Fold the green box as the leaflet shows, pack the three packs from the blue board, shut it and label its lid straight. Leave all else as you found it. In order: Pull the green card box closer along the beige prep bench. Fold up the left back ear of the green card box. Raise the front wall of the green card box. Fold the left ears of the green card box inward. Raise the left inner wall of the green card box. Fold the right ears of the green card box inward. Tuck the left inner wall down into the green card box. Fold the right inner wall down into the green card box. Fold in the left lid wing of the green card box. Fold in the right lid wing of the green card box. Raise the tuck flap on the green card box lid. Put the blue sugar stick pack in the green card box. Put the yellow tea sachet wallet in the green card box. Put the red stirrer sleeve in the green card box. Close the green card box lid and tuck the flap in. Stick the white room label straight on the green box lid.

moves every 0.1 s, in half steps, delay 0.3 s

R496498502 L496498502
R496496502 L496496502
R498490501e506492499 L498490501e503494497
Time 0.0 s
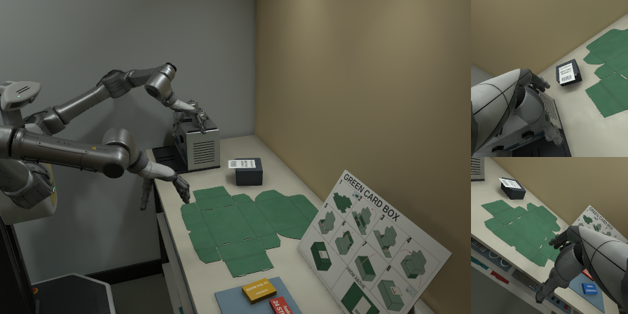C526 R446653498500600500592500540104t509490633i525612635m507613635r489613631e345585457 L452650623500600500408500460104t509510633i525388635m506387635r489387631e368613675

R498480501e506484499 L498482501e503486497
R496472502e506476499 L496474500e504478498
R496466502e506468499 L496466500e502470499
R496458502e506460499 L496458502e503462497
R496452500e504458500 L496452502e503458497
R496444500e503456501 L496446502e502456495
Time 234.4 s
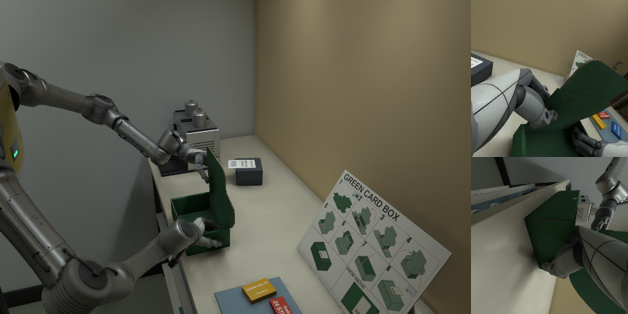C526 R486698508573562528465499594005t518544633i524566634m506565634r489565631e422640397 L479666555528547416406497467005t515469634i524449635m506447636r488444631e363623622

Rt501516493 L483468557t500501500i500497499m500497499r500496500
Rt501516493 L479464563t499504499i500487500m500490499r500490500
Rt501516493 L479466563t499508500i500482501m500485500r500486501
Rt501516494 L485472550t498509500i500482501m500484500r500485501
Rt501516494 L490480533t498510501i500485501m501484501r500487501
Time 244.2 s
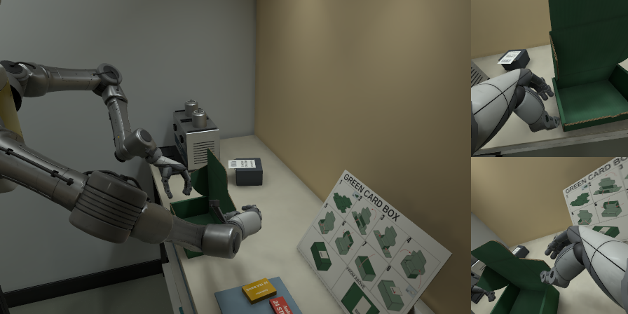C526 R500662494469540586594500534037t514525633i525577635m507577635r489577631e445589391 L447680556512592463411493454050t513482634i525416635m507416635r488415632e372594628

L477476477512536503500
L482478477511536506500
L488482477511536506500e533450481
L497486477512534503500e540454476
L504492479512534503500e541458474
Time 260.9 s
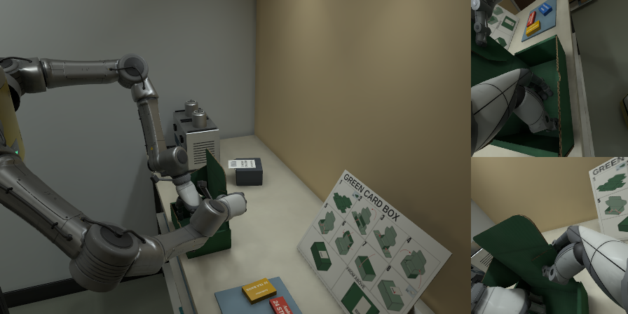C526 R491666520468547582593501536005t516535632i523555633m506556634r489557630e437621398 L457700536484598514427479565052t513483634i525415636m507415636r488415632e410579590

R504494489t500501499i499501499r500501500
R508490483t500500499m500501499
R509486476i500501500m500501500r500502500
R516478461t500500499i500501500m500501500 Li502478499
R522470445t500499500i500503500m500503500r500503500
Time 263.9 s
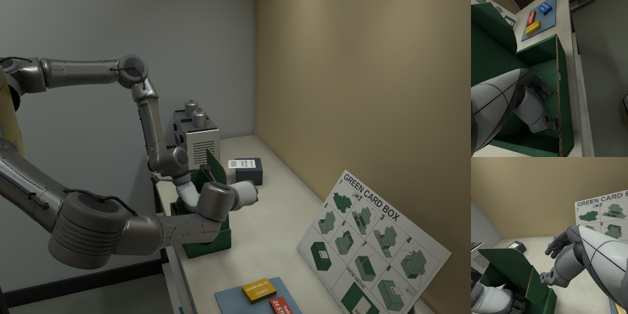C526 R497644497474565572592495538040t514524634i525578635m506579635r488576631e441585383 L457700536484598514427479565052t513483634i525415634m506416635r488415632e410579590

R487458514468498481500t500506499i500497499m500498500
R482466525468498481500t500501500i500499500e514382568 Li501479500m500499501
R480474535467496479500t500502500i500498500e511396576
R476480541467496479500t500509498i500495499m500497499e510410585
R478482544467498479500t500501500i500499500m501500500e509418592 Li501480500
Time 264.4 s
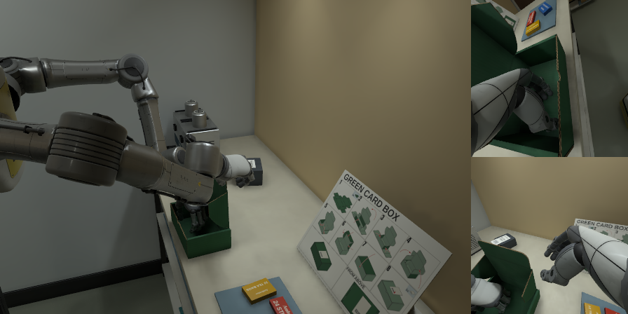C526 R495632497488585551590488541028t515529634i525572635m506574635r488573631e444552393 L457700536484598514427479565052t513483634i525415635m506416635r488415632e410579590

R477484547468498481500t499497501i500503501m500500501e506426595 Lm501498501
R474486546468498481500i500504501e503436597
R475488548468498481500e501448598 Li501481501
R475494552470498480500t500499500e502462600
R479504553476498484500e507486586
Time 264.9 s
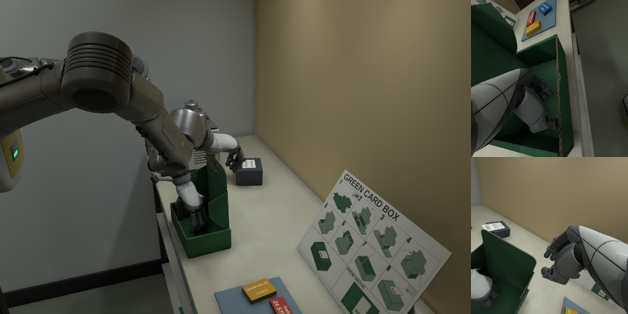C526 R490627506504597526587484547027t515530634i525572636m506574635r488573631e445531414 L457700536484598514427479565052t513483634i525415635m507416635r488415632e410579590

R486518548486498493500e516516558 Lm500498501
R493520534495498498500e518528531
R498512516e510518513 Lm499498500
Re503508503 Li501481499m499498500
hold
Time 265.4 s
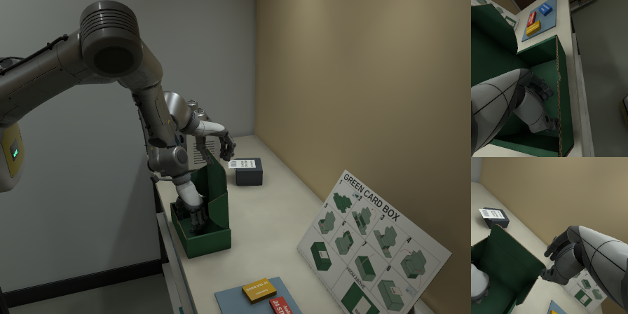C526 R485628517516599506584483551029t515529634i525573636m506573636r488573631e447529431 L457700536484598513427479565052t513483634i525415636m507415636r488415632e410579590

hold
R511520504t501504500i500495500m500496500r500497500e513530501
R521540508t501505500i500494500m500494500r500495500e525558498
R521556508501500497500t501505500i500494500m500494500r500495500e533584490
R511556506502500495500t501505500i500494500m500494500r500495500e529584487
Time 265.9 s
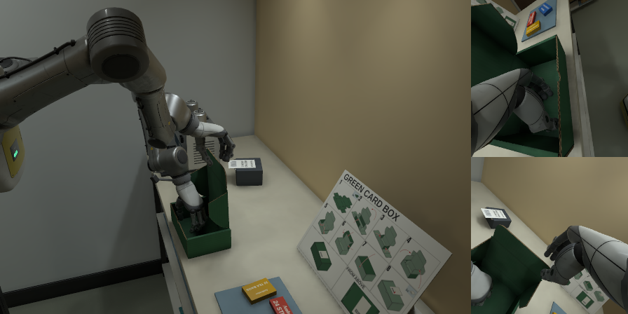C526 R485629519516598507584483552028t515529634i525573636m506573636r488573631e448532431 L457700536484598513427479565052t513483634i525415635m506414635r488415632e410579590

R503538501505500487500t501504500i500494500m500494500r500495500 Lm500500501
R496512500509500476500t501504500i500493499m500494499r500495500
R493502499510500474500t501504500i500493499m500494499r500495500
R493502499510500474500t501504500i500494500m500494500r500495500
R496504500510500474500t501504500i500495500r500495500e508540494
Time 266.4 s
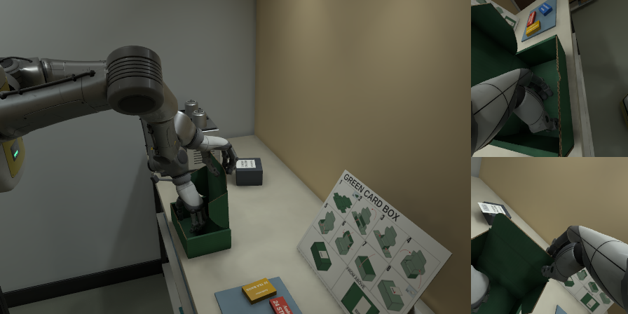C526 R488640520523597508583476551011t516537634i525563636m506563636r488565631e454549428 L457700536484598513427479565052t513483634i525415635m506415635r488415632e410579590

R498504501510500474500t500501500i500498500m500501500r500494500
R501504502510500474500t501508497i499495497m500500498r500494500
R501506502510500474500t502517494i498491496m500498498e507542506
R501506502510500474500t502521492i497488495m500496498
R502506504510498474500t502519493
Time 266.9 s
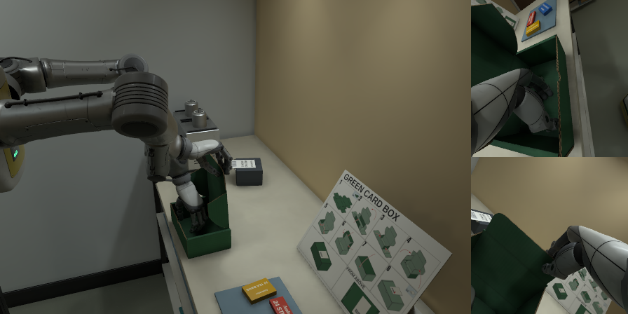C526 R488640520545587517574452547004t517539635i525558636m506558635r488557632e456560427 L457700536484598514427479565052t513483634i525415635m506415635r488415632e410579590

R501508502510498474500t502519493m500497499r500496498e505542511 Li501480500
R501508502512500473500t502519493e506542513
R498510501511500471500t502519493i498487495e505546517
R494514501510498472500t502519493e502554514
R493516499510498472500t502519493e499562509
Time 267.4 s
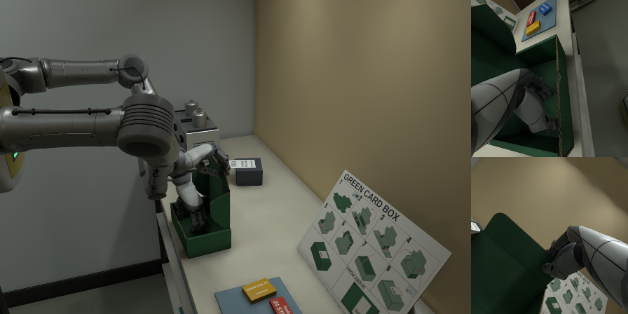C526 R489640520564573525561433542001t517540634i524559636m506556634r488554631e457570429 L457700536484598514427479565052t513483634i525415635m506415635r488415632e410579590

R493518499510500472500t502519493e496574502
R493524499511500471500t502519493e493578505
R493528499510498474500t501518493e491576508
R493530499509498476500t501518493m500497498e490568507 Lm500501500
R496528500507500482500t501517494m500496498e490558502
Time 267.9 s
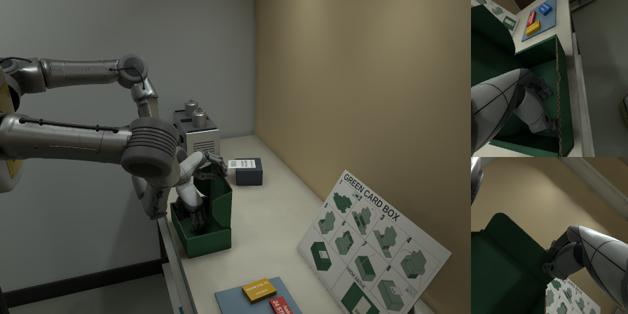C526 R487642520579553530542416535000t517541634i525558636m506556634r488554631e457586430 L457700536484598514427479565052t513483634i525415635m506414635r488415632e410579590

R498520501504500489500t501516494
Rt500515494
Rt500515494i498487494
R502506504t500515494
R502508504t500511496i498490496m499497499r501497499
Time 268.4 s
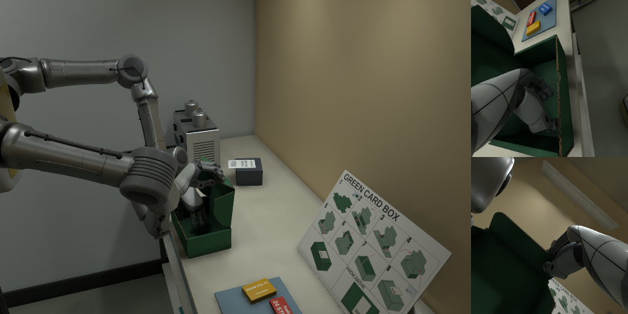C526 R486646519587537534528408529000t517543633i525558636m507557634r488554631e455597430 L457700536484598513427479565052t513483634i525415635m506415635r488415632e410579590

R499512503498500505500t500504499i499497499m500499500r500499500
R498516501495498509500t500500499i499500500m500501500r500501500
R497520499495498509500t500499500i500501500
R497520499496500511500m500501500r500501500 Li502481500
R497520497496500511500t500498501i499500500m500501500r500501500
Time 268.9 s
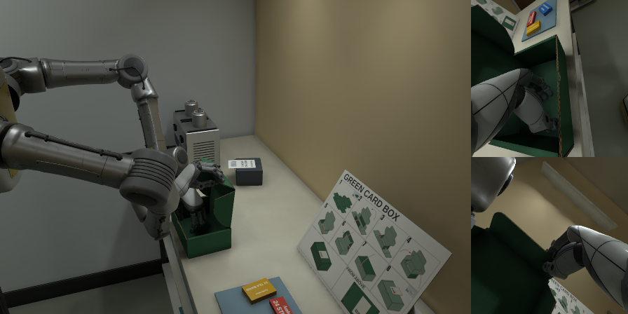C526 R486647519586539533530409529000t517542634i525559636m506557634r488554632e455597430 L457700536484598513427479565052t513483634i525415635m506415635r488415632e410579590

R494516496496500511500t499497500i499502500m500503500r500503500
R494516496495500509500t499493500i500508499m500508500r500505498
R497516497497500508500t498490500i500512498m500511500r500512499
R497516497498500510500t498488500i500515498m500513500r501518500
R495514498498500510500t498489500i499514498m500511500r501521499e502494499
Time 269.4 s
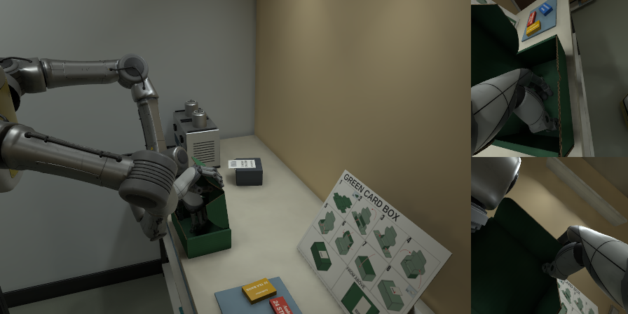C526 R484652518582547532537413533007t517540634i525563636m507561635r488558632e454597428 L457700536484598513427479565052t513483634i525415635m506415635r488415632e410579590

R495514498495500509500t499494500i499510499m500506501r500511500
R497514497497500508500r500502500
R499510498498500505500i500501501r500497501 Li501481500
Ri501498501
Ri501496501
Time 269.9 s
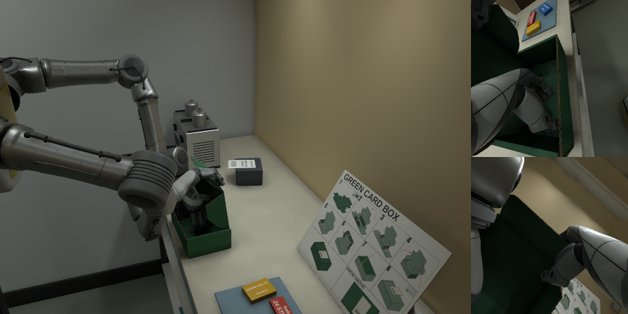C526 R483656517578554530544417536040t514525634i524583633m507578635r489581630e455597427 L457700536484598513427479565052t513483634i525415635m506415635r488415632e410579590

Ri501495501m500497499r500499500
R500500500t499495500i500500501m500502499r500504500
R489486494t499492500i500505500m500507499r500508500
R475468487t498489500i500510500m499512499r500510500
R464454463t498489500i500513500m500512500r500511500e501470467 Lm500499500
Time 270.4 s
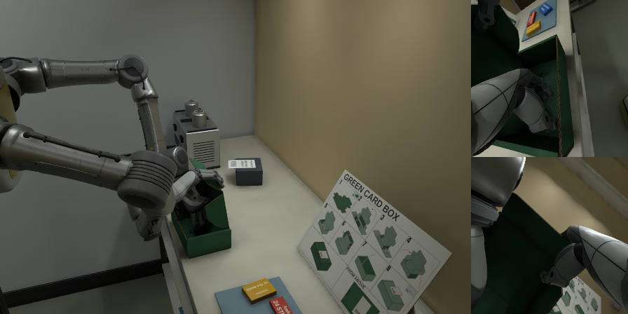C526 R482656517577556530545418536039t514525634i525581635m507578635r489578631e455597427 L457700536484598513427479565052t513483634i525415635m506416635r488415632e410579590

R462452438501500502500t498491500i500513500m500509501r500509500e494472431
R481460415496498506500t499494500i500504500e482470399
R503472401492496512500i500498500e475448387
R532484401490494522500e470418389
R554494407487494530500e464400396
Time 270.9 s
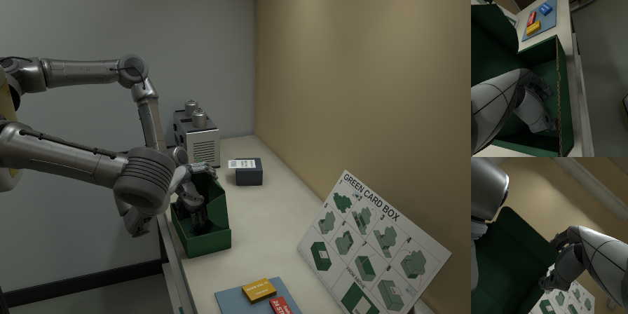C526 R475647507576557530546419536070t512510634i525598635m506593635r489593631e453590413 L457700536484598513427479565052t513483634i525415635m506415635r488415632e410579590

R566498411484494533500i500499500e449414396
R567498412482492534500e439430398 L491522504
R565498409482492534500e440432417 L491508504
R563500408484492533500e448438440 L493488503e513466470
R559510409484492533500e458456457 L491458499e515440474
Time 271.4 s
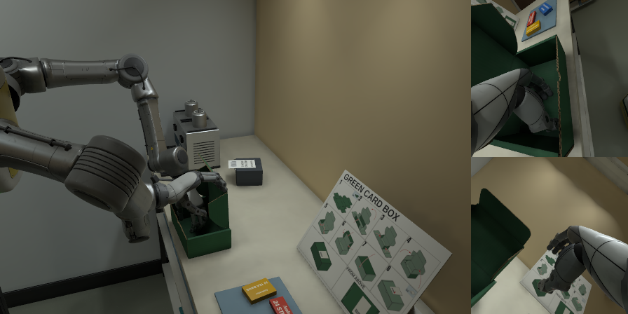C526 R485645482560576526560437548071t512508634i525594635m506594636r489594631e442569385 L457700536484598513427479565052t513483634i525415635m506415635r488415632e410579590

R553522410483492531500e469478470 L485426496i500501500e507418482
R544530409486494528500e480500478 L481406497i499515500e498404490
R534542413487494525500 L475404502i499516500e489404496
R532552417487494525500 L463418525496494502500i499511499e473428529
R532560419487496525500 L453434548493488499500e454454565
